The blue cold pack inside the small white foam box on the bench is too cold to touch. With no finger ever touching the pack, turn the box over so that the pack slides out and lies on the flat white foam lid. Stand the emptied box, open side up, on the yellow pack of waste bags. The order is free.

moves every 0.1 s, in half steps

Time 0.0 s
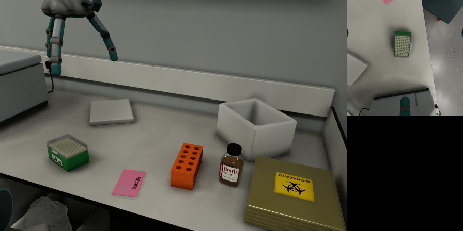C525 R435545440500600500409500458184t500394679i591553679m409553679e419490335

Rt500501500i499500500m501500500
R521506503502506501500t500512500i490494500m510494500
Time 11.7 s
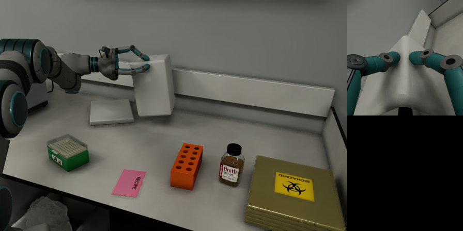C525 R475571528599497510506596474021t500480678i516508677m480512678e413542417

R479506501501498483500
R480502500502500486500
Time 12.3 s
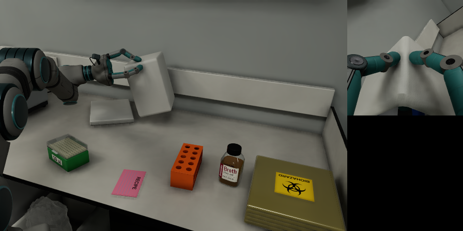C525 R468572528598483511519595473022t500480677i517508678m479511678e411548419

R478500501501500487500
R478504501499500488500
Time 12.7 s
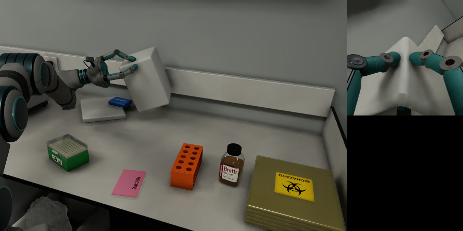C525 R463572528596474511528592473021t500481677i515509678m478509678e410551420

R478502501501500487500
R473502501500500485500
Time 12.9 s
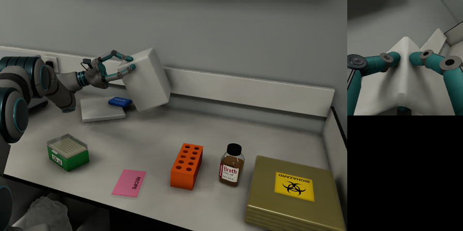C525 R461572528595471511531591474021t500481677i515509678m478510678e409554421

R468506503499500484500
R463508503500500480500t499519489i478493487m529482479
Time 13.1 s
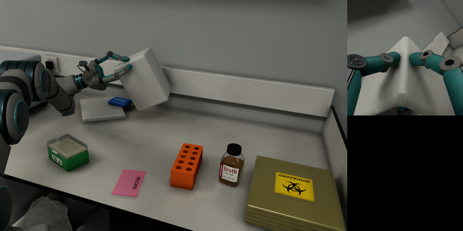C525 R457572528593464511537589473021t500481677i515509677m478510678e409557422

R464506501500500480500
R478506499500500487500t499519489
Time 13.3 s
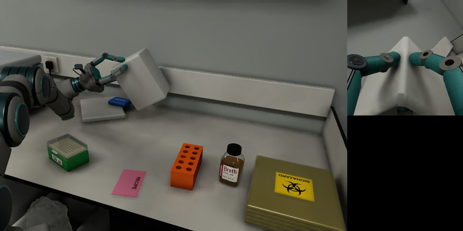C525 R452573529590458511543586473021t500481677i515509677m478510678e408561423

R494500499t499519489m530482479
Rt499519489i479493488
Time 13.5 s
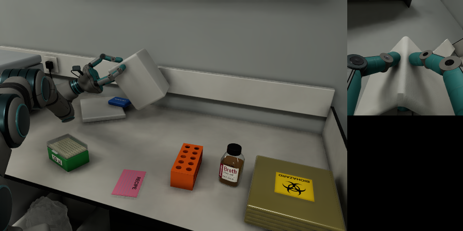C525 R451573529589456511545585473021t500481677i514509677m478510678e408561423

Rt499519489
Rt498519489i481494489
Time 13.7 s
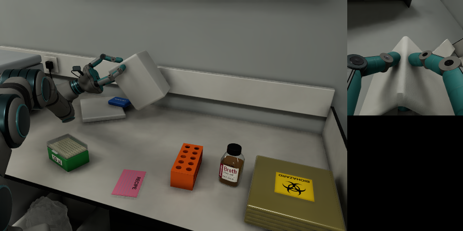C525 R452573529589456511545585473020t500481677i513509677m479511678e408562423

Rt498519489i483494490
R512496499499500506500t498519488i483494490
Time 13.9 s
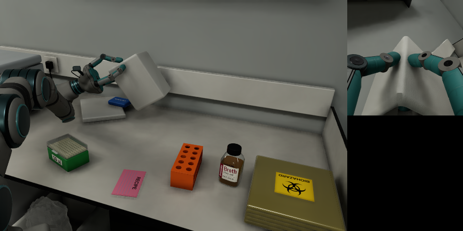C525 R452573529589456511545585473019t500481677i512508676m479512678e408562423

R531492499500500518500t498520489i485495491
R549488499503500528500t498520488
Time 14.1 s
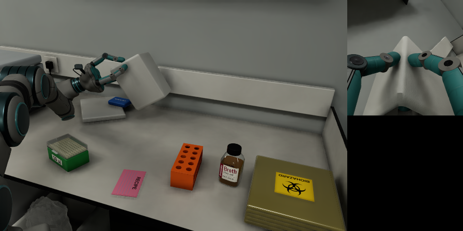C525 R453573528591459511542586473019t500481677i512508676m479511678e408558422

R563492496502500534500t498520488
R568496496502500538500t498519488m528480478
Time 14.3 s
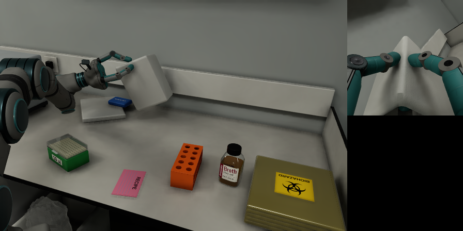C525 R462572528596473511529592473019t500481677i512508676m479512678e410553420

R568500496501500540500t498519488
R563504496503500537500t498520488i485494492
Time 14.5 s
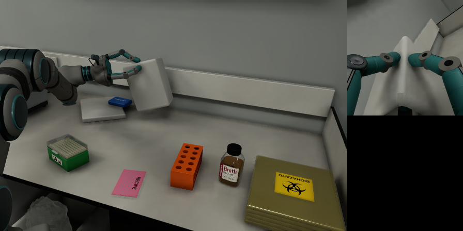C525 R467573528598483511519595474019t500481677i512509676m479512678e411547418

R556506498503500532500t498520488i486495492
R538506498500500524500t498520488
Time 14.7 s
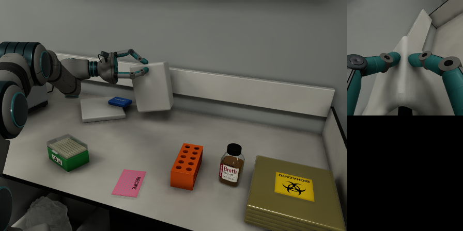C525 R476574528599499510504597475019t500481677i512508676m480512678e413543417

R518502500t498520488i486495492m528479478
R503502499501500503500t498520489i487495493
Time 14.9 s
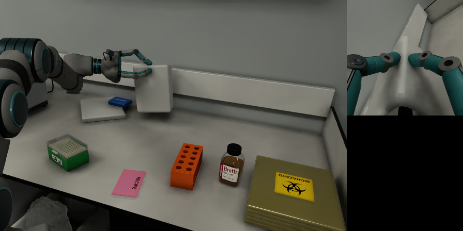C525 R478575527599504510499597474018t500481677i512508676m480512678e414541416

Rt498520488
Rt498520488
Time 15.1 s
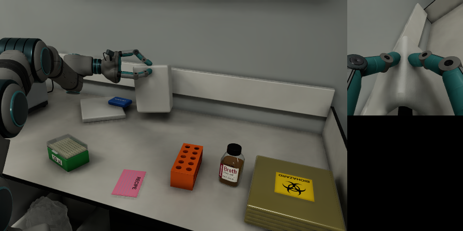C525 R478575527599504510499597475019t500481677i513508677m480512678e414541416

R490496507500502500500t498520488
R475496515502506501500t498520488i487496493
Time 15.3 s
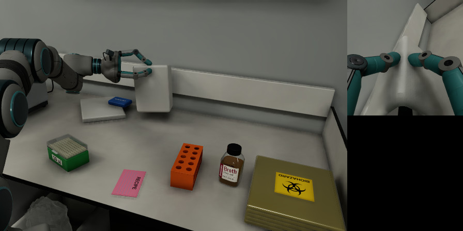C525 R477575528599504510498597475018t500481677i513508677m480512678e414542416

R462496520503508499500t498520488
R459496523503510499500t498520488i487496493
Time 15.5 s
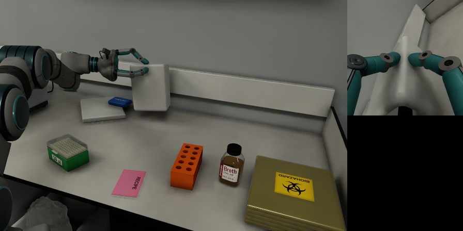C525 R473574530600504507497597475019t500481677i513508677m480512678e412548419

R458496520503508499500t498520488
R462498515503506499500t498520488i488496494
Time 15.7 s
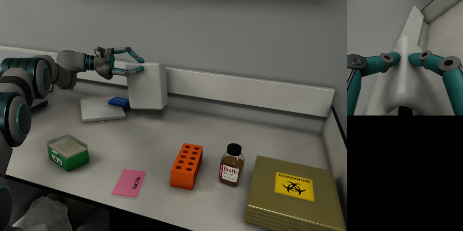C525 R469574532600505503496597476019t500481677i513508677m480512678e409556423

R466496511503502499500t497520488m527478478
R468498507503496499500t497520488
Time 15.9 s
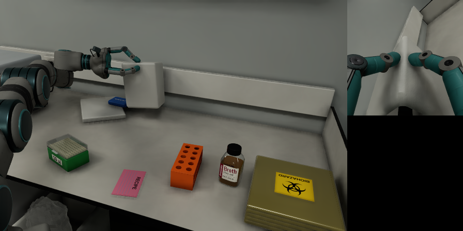C525 R466574533600505502496597477019t500481677i513508677m480512678e407562424

R469496505501494498500t497520488
R467498504501492498500t497520488i488496494
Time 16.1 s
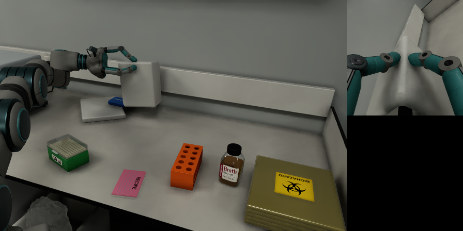C525 R461573534600504504497597477019t500481677i513508677m480512678e406560424

R465498504503492499500t497520488
R468496503502492501500t497520488i489496494
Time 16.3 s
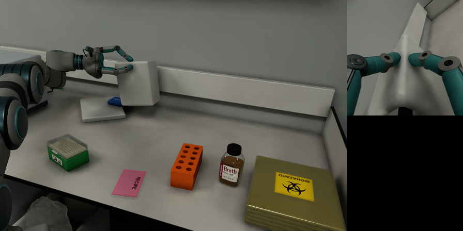C525 R459573534600504507498597478018t500481677i513508677m480512678e404558423

R467500504500492500500t497520488
R465498504502492501500t497520488
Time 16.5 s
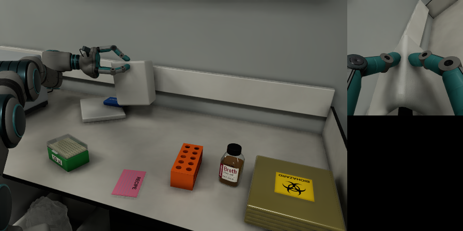C525 R454573535599503510499598478018t500482677i513508677m480512678e403556422

R465500504501490503500t497520488m527477478
R467498504501490503500t497520488
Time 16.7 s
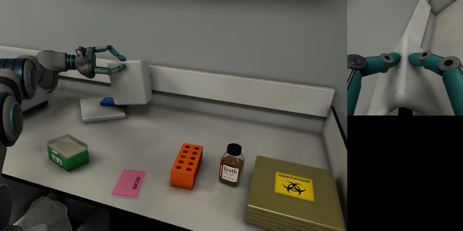C525 R450573536599504514499598479018t500482676i513508677m480512678e401554421

R473498505t497520488
Rt497520488
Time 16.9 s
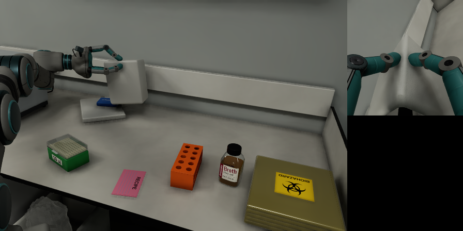C525 R447573536599504516499598479018t500482676i513508677m480512678e400553420

R498498499500498500500t497520488
Rt497520488
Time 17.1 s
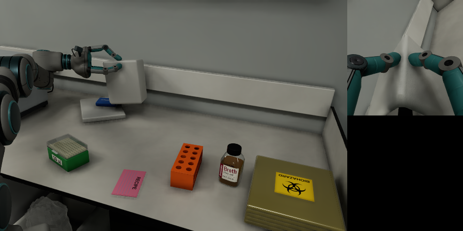C525 R447573536599504516499598479018t500482676i513508677m480512678e400553420

Rt497520488
Rt498520488i489497494
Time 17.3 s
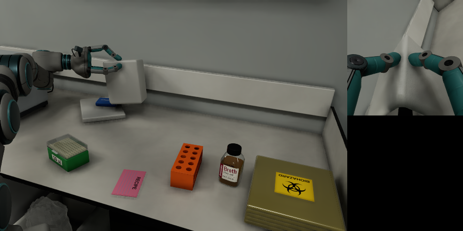C525 R447573536599504517500598478018t500482676i513508677m480512678e400552420

Rt498520488i489497495m527476477
R502494501t498520488
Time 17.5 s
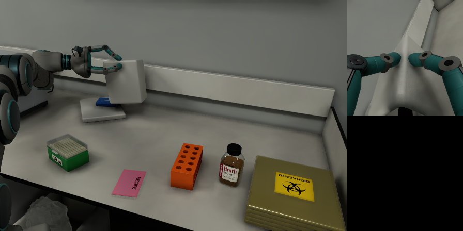C525 R447573536599504517500598478018t500482676i513509677m480512678e400552420

R506466501t498520488
R512434497501500503500t498520488
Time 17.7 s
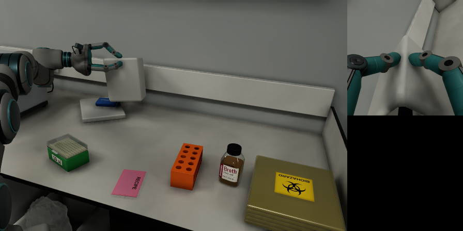C525 R448568536599504517500598478018t500482676i513509677m481512677e400551419

R529412489503504508500t498520488
R545410479502508514500t498520488
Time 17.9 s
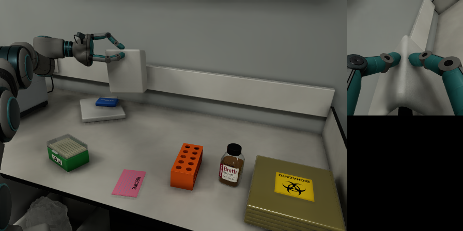C525 R452559535599508515495598479018t500482676i513509677m481512677e402547418

R554410465501514521500t498520488
R557418454504518524500t498520488
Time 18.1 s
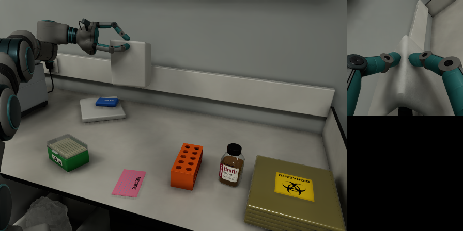C525 R458550530598516509486597480018t500482677i513509677m481512677e404542417

R563436441505522527500t498520488
R567452432505524527500t498520488
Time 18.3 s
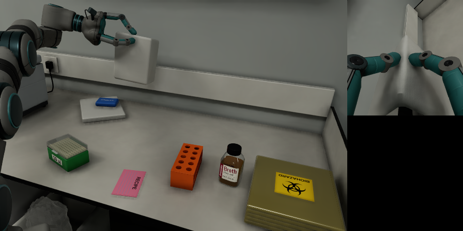C525 R465544523597526502475595484018t500482677i513509677m481512677e407538415

R571470427506526525500t498520488i490496494
R571484423509528524500t498520488m526476477
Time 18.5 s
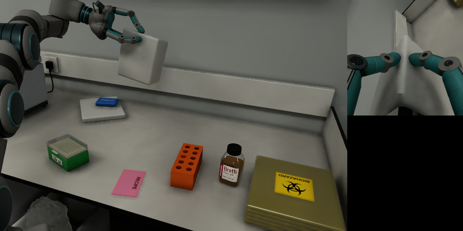C525 R472541515594535493465593489018t500482676i513509677m481512677e410533413

R572492421509530524500t498520488
R571494418509530524500t498520488i491496495
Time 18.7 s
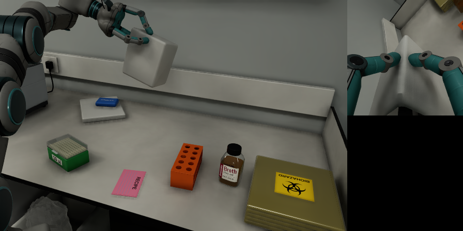C525 R480541506589543484456590497018t500482677i513509677m481512677e414528410

R569500418510532522500t498520488i486490490m525477479
R568502417510532520500t498520488
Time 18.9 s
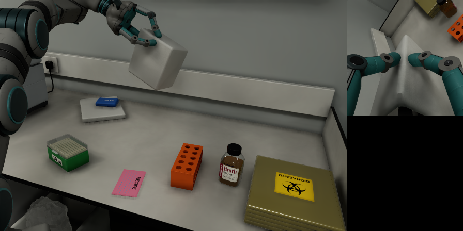C525 R486541499584549478450587504017t500482677i512508676m481512677e418524407

R568506417512530521500t498519489
R567504414513530519500t498520488i479490485m526480480
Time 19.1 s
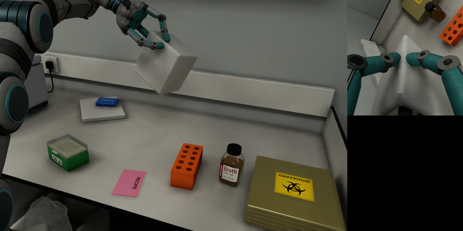C525 R495542487575558470444581516016t500481677i512504674m481512677e423520404

R565506413513532519500t498521488
R564510415514532518500t498519489i488496493m525477479
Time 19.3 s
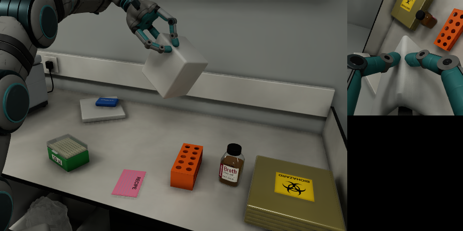C525 R501544477567565464441576527016t500481677i511502673m480512678e427517400

R564510415515532516500t498519489
R561514416515532516500t498521488i480493487m526479480
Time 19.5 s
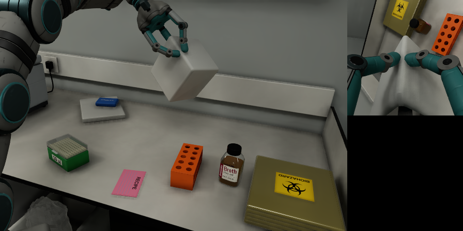C525 R508545468559571461440571538016t500481677i512502674m480512677e431513395

R561516416517532517500t498520488i488497494m526477479
R561516416517530515500t498520488
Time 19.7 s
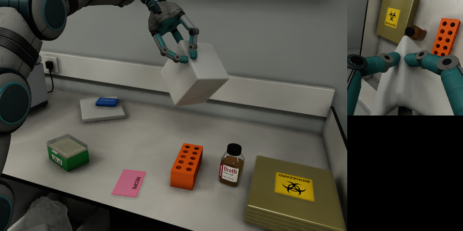C525 R513547461552575459441566547015t500481677i511502673m480512678e435511391

R559516417518530513500t498519490
R556520418518532513500t498521488i481493488m527480480
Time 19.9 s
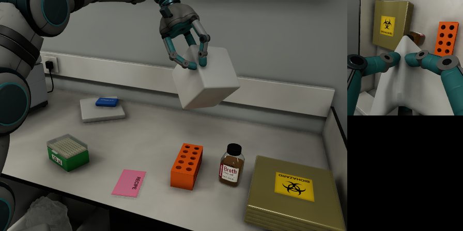C525 R520550449541582459445558560016t500481677i511502674m480511678e438508386

R555522420519532511500t498521488i481493487
R555524420519530511500t498521488
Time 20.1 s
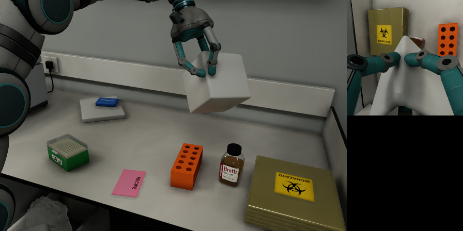C525 R526553440532586461450551570016t500481677i511502673m480512678e441506382

R555524420520530509500t497519488i489497494m526477478
R554526422521530507500t497520488
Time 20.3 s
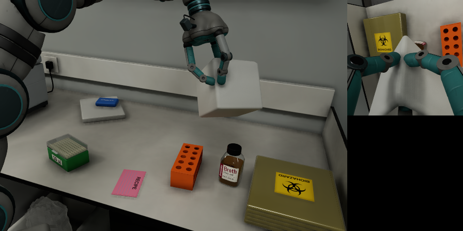C525 R531555434527589463455545577016t500481677i511501673m480512678e444504377

R553528425522530506500t498521488i481494488m527480479
R552530427524530505500t497520489i487497494m527478479
